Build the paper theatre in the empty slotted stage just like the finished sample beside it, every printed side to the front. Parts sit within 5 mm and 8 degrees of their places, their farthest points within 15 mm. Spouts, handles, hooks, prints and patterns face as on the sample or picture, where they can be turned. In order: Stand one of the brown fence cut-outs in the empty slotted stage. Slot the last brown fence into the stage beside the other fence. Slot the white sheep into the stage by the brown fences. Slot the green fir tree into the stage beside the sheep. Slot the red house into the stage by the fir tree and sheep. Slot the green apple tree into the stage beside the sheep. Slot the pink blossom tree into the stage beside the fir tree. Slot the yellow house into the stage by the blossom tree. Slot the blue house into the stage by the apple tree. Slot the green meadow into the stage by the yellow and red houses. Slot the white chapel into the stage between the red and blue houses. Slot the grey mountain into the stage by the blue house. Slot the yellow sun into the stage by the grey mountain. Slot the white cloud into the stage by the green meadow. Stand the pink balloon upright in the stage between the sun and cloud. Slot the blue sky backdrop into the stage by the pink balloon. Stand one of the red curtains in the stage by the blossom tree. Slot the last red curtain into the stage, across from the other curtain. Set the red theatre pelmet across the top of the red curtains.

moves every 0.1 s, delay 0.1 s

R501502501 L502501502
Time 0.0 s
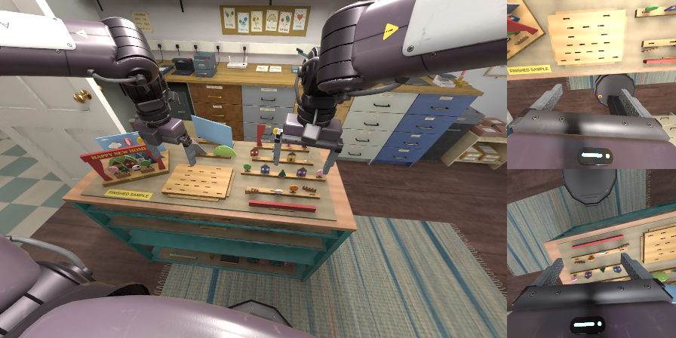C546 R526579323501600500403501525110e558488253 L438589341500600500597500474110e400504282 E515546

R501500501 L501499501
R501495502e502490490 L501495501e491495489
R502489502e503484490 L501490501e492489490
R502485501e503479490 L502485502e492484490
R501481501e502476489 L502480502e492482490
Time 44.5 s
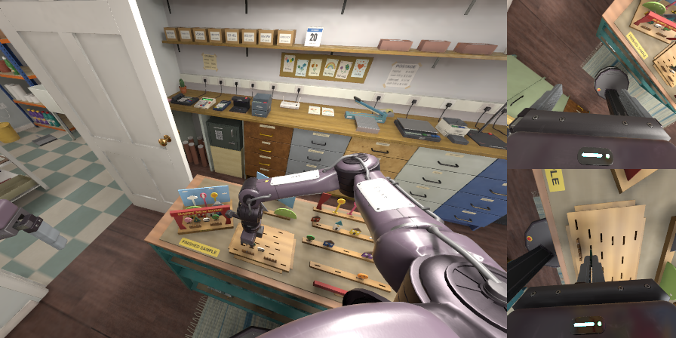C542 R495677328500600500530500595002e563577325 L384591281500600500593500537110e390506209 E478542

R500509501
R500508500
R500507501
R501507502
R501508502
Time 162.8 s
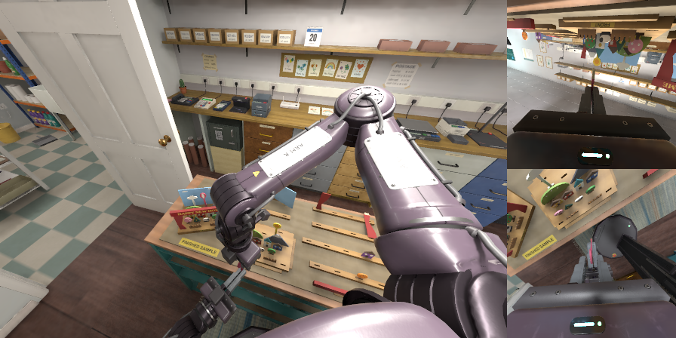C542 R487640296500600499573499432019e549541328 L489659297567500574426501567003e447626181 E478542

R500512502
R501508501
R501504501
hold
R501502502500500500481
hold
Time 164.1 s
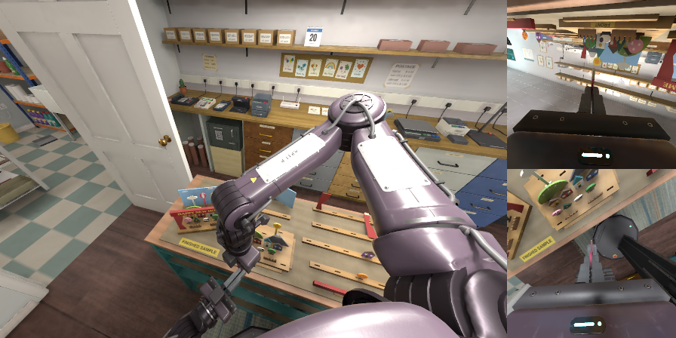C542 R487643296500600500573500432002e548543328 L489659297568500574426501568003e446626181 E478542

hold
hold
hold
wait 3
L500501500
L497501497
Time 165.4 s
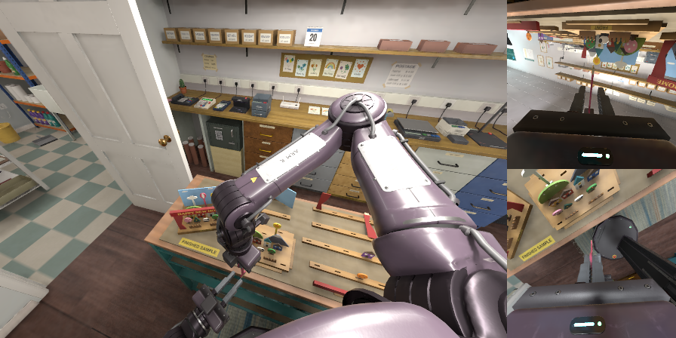C542 R488643296500600500577500436002e549543328 L482659290567500574426501567023e443623174 E478542

R512501526499467500500e510488497 L480501480
R516502535499459500500e515486496 L482502480
R518502542500454501500e518487495 L484502483
R520501547500453501500e518487494 L487501487
R522502549500453500500 L492501491
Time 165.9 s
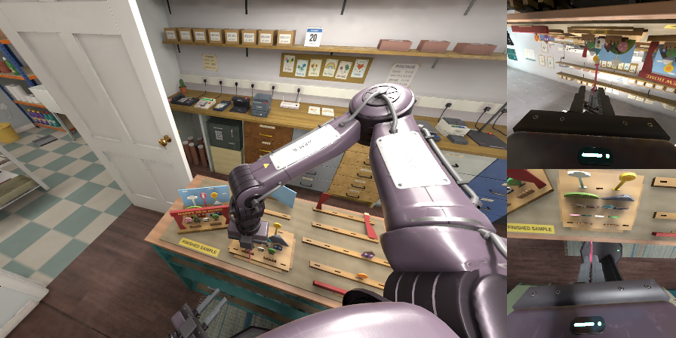C542 R495643313500600499600500502002e561537326 L472659279567500574426501567023e438617167 E478542

R522503550501452500500 L495502496
R521506548501452500500
R518511543500453500500
R515518536500457500500e506512502
R512525527500463500500e508527505
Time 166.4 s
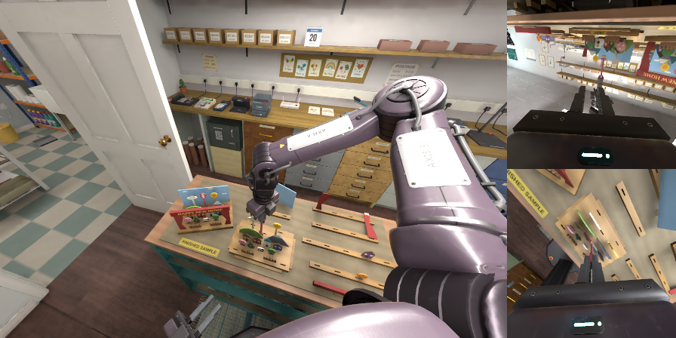C542 R506646338500600500561500580002e567538324 L470659277567500574426501567023e437617166 E478542

R509528518500473500500e505529505
R505526510500485500500e500522504 L501501501
R502521504500493500500
R500513502
R500507501
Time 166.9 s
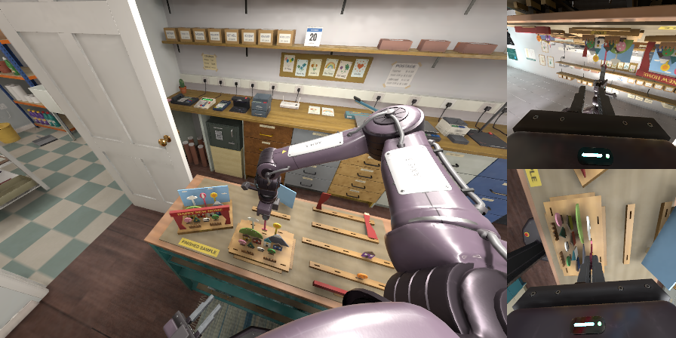C542 R509658344500600500529500596002e568549326 L470659276567500574426501567023e437616166 E478542

hold
hold
R501504502500501501500
R500507502500501502500
R500508501
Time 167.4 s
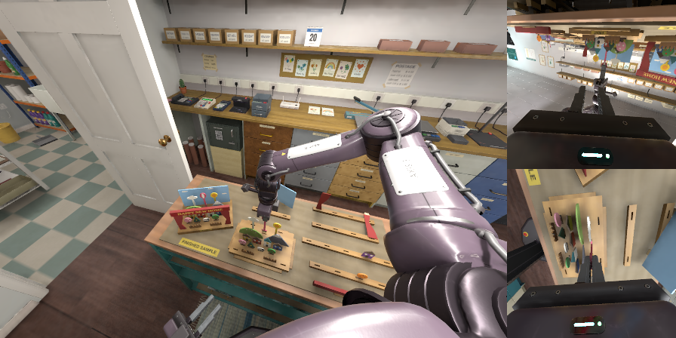C542 R509660345499600500530500595002e569550326 L470659276567500574426501567023e437617166 E478542

R500507501
R500508501
R500508502e502505500
R501508502e502508500 Le496496496
R501511501e502509500
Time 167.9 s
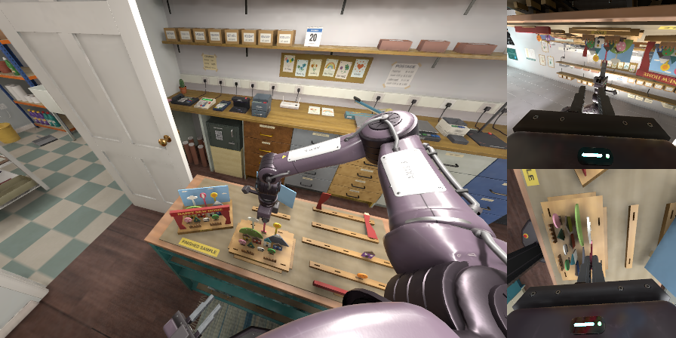C542 R509661345499600500530500595002e569552327 L470658277567500574426501567023e437616166 E478542

R501515502e499506501
R501519502
R501520502
hold
hold
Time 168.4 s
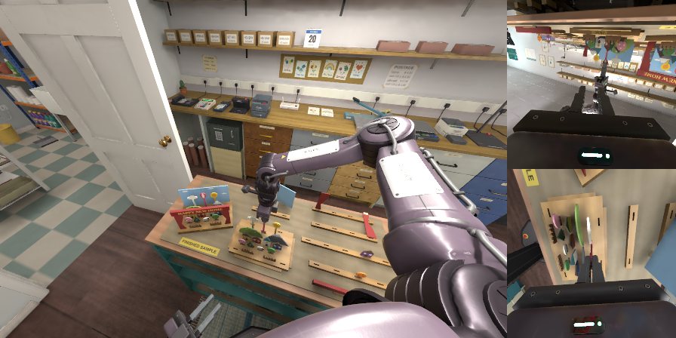C542 R508662347499600500530500595002e568554329 L470659278567500574426501567023e436617169 E478542

hold
R502511501
R503503501
R502499501
R502496500
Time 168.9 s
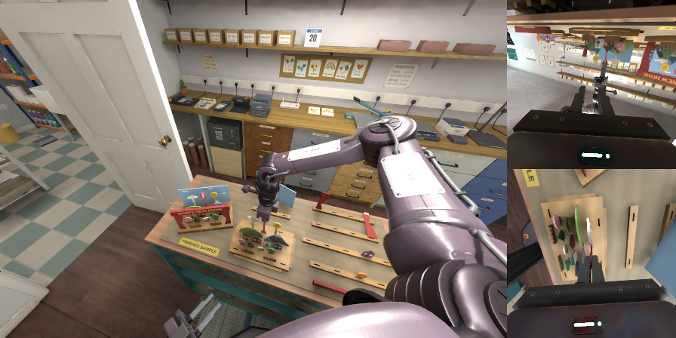C542 R509662345498600499530501595002e570553326 L470659277567500574426501567023e437617166 E478542

R501496499
R500498499
hold
R500502503
hold
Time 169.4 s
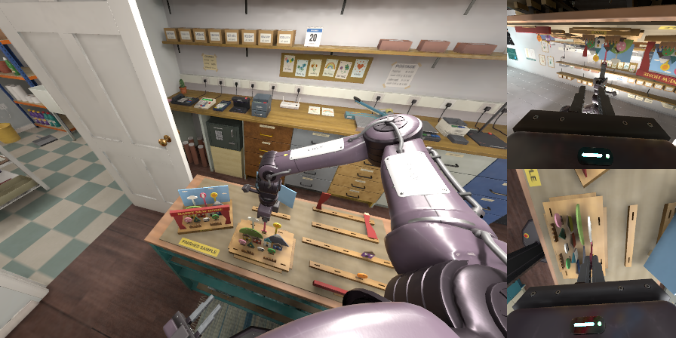C542 R509660345499600500530500595002e570553326 L470659276567500574426501567023e436616166 E478542

hold
hold
hold
hold
R500502501
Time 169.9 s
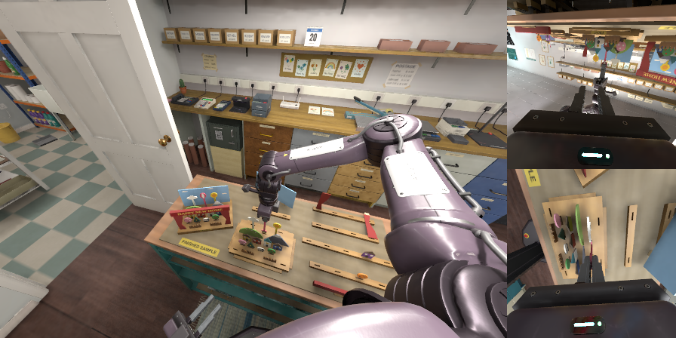C542 R509660345499600500530500595002e570553326 L470659276567500574426501567023e436616166 E478542

hold
hold
R501503501500499502500
R501504501501499503500
R501506501
R500507502
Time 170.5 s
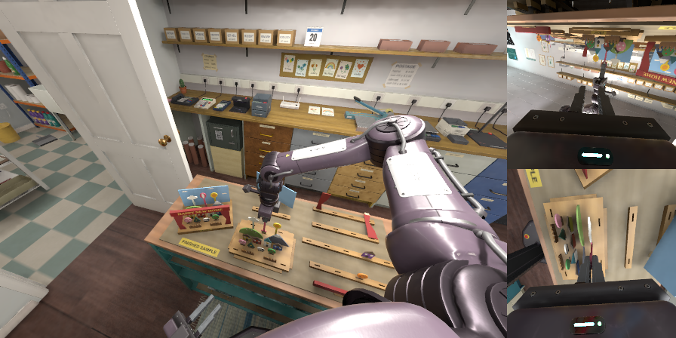C542 R509660344496600501529500596002e572553325 L470659276567500574426501567023e436616166 E478542

R500507502
R500507502
R500508501
R501511501
R501515502
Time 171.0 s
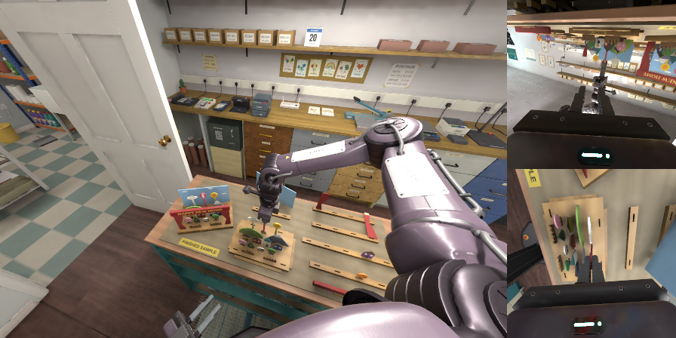C542 R509662345496600501529500596002e571554326 L470659277567500574426501567023e436617167 E478542

R501519502
R501520502
hold
hold
hold
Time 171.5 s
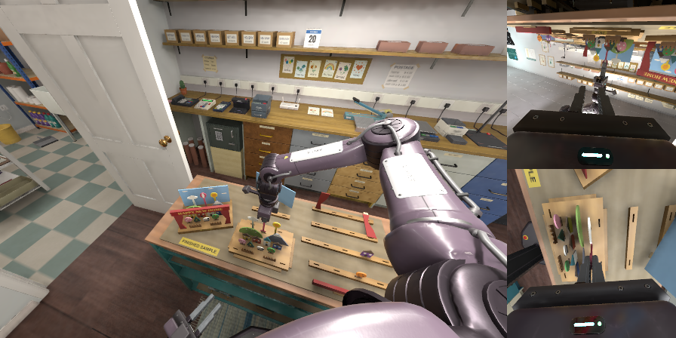C542 R508662347496600501529500596003e570555328 L470659278567500574426501567023e436617169 E478542

R502511501
R502503501
R502499501
R501496500
hold
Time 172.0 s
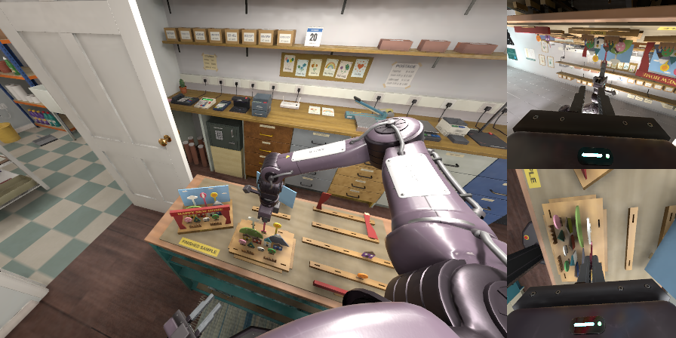C542 R509661344496600500529501596002e572553325 L470659276567500574426501567023e437616165 E478542

R500498500
hold
hold
R501503502
hold
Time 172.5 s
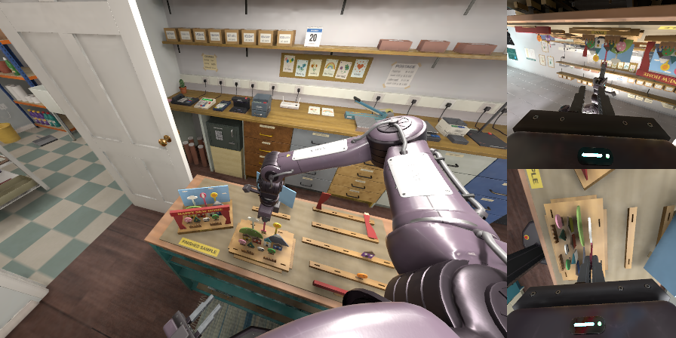C542 R509660344496600501529500596002e572553325 L470659276567500574426501567023e436616166 E478542

hold
hold
R499502502
R498503503
R499505502
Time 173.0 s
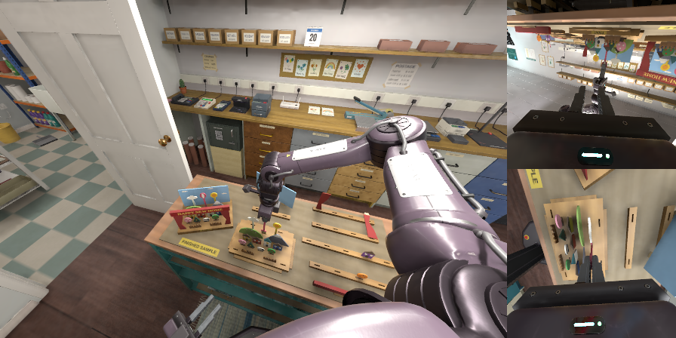C542 R508660345496600501529500596002e572553326 L470659276567500574426501567023e436616166 E478542

R500507502
R501508502
R501508501
R500508501
R500511501
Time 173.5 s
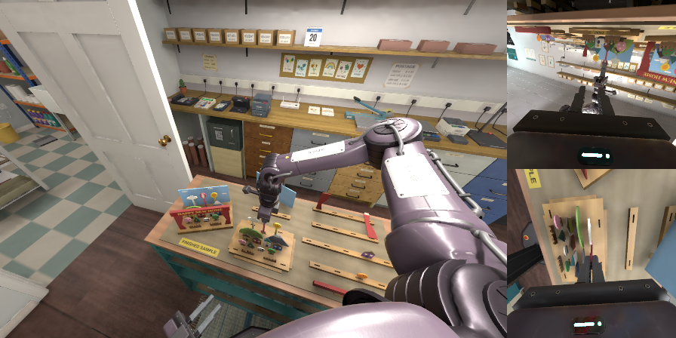C542 R508662345496600501529500596002e571555326 L470659277567500574426501567023e436616166 E478542

R501515502
R501519502
hold
R501520501
hold
